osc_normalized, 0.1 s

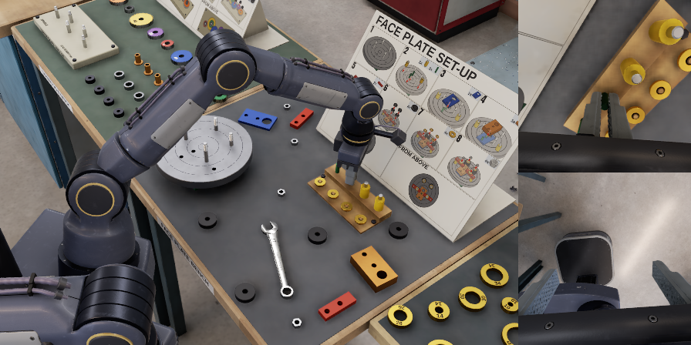R 399 -198 310, 0 0 -100, 0 -100 0, 110. L 475 545 40, 0 0 -100, -4 -100 0, 8. Base. Camera 650 -456 1046, -26 66 -70, 93 36 -1

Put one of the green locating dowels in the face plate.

[0.000, 0.000, 0.000, 0.000, 0.000, 0.000, -1.00, 0.001, -0.002, 0.037, 0.000, 0.000, 0.000, 1.00, 0.000, 0.000, 0.000]
